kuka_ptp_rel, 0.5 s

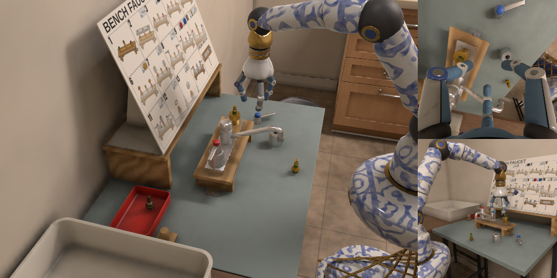R joints -11 30 -43 89 22 69 159, 518 -155 164, 1 1 -100, -97 26 0, 59, tips 0 -38 147, 33 18 146, -32 19 146. Torso joints 461. Base. Camera 463 954 871, 14 -78 -61, -99 -17 -2

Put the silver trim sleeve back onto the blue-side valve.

PTP_REL {A1 0.64, A2 -3.04, A3 1.59, A4 18.59, A5 0.77, A6 -15.73, A7 -10.89}
GRIP(59.2)
